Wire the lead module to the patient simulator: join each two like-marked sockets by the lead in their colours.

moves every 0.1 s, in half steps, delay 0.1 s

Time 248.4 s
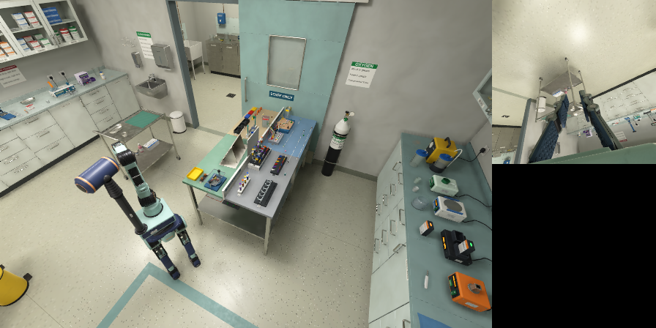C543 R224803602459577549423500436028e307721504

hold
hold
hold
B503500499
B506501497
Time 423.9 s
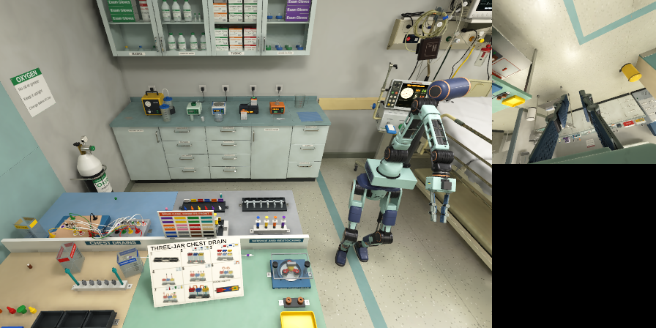C536 R715711433487577437598500480028e741630562

B566520414
B565520415
B565519415
B565519416
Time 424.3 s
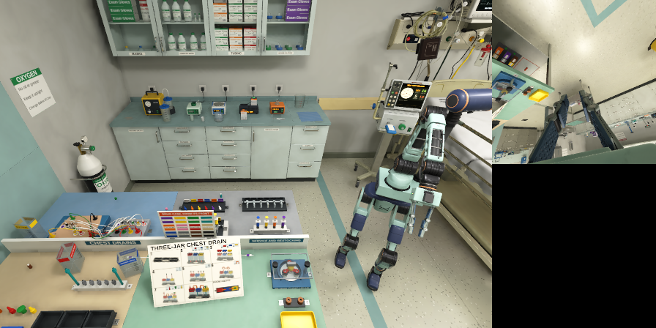C536 R679711416471577442589500455028e737630534

B565519417
B562519421
B560519422
B558518424
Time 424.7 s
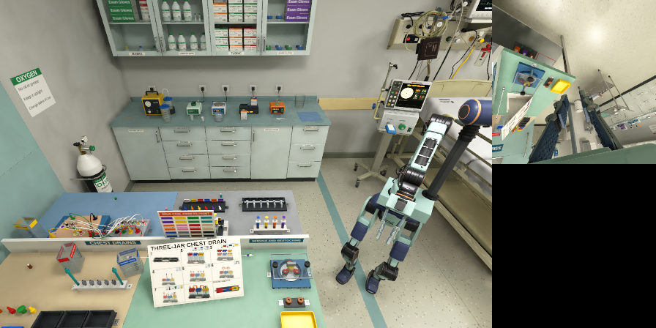C536 R635712408457577453573500432028e723630502

B558518425
B557518426
B555518429
B553517432
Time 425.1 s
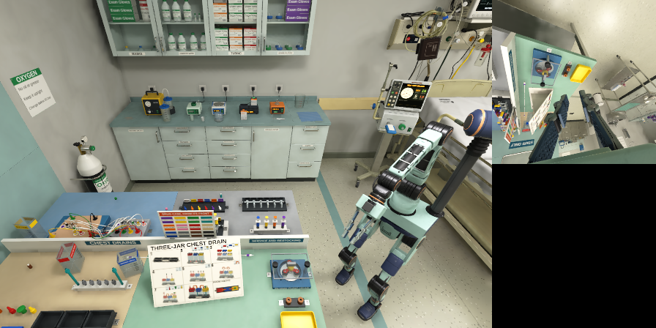C536 R605712410448577462558500419028e711630487

B551516434
B548515437
B547515439
B545515442
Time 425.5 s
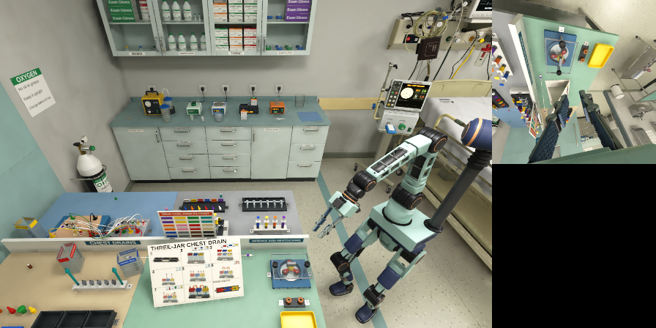C536 R575711419441577474541500409028e694630472

B542514445
B539513449
B537512452
B535512454
